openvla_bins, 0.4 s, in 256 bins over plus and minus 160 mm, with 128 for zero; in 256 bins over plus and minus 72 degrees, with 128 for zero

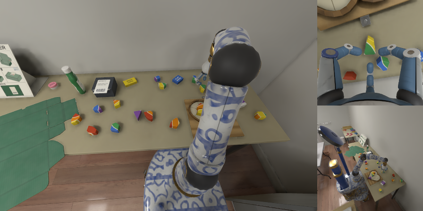R 272 -132 695, 0 59 81, -74 -54 39, 43, tips 0 -29 132, 25 15 132, -25 15 133. Base. Camera 535, 0 -59 -81

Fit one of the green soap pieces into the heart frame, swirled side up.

128 139 145 128 129 129 64 128 131 128 126 127 128 131 126 128 128 128 128
